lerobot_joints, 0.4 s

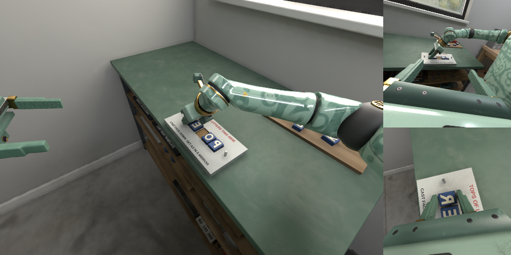R joints 89 21 -87 91 -143 73 21, 602 -1 37, 47 31 -82, 56 -83 1, 46. L joints 1 60 28 122 -71 79 -75, 399 275 214, 29 -93 -21, -95 -30 -2, 110. Torso joints 277. Base. Camera 172 0 433, 69 0 -72, -1 -100 0
{"right_j1.pos": 88.6, "right_j2.pos": 21.2, "right_j3.pos": -86.8, "right_j4.pos": 91.4, "right_j5.pos": -143.4, "right_j6.pos": 73.3, "right_j7.pos": 20.9, "right_grip.pos": 42, "left_j1.pos": 0.5, "left_j2.pos": 59.5, "left_j3.pos": 28.1, "left_j4.pos": 122.2, "left_j5.pos": -70.8, "left_j6.pos": 79.5, "left_j7.pos": -75.2, "left_grip.pos": 100, "t1.pos": 276.6, "forward.pos": 0.0, "left.pos": 0.0, "turn_left.pos": 0.0}

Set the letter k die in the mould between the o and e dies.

{"right_j1.pos": 91.2, "right_j2.pos": 22.0, "right_j3.pos": -86.3, "right_j4.pos": 93.4, "right_j5.pos": -143.8, "right_j6.pos": 77.0, "right_j7.pos": 23.3, "right_grip.pos": 42, "left_j1.pos": 0.5, "left_j2.pos": 59.5, "left_j3.pos": 28.1, "left_j4.pos": 122.2, "left_j5.pos": -70.8, "left_j6.pos": 79.4, "left_j7.pos": -75.2, "left_grip.pos": 100, "t1.pos": 276.6, "forward.pos": 0.0, "left.pos": -0.1, "turn_left.pos": 0.0}
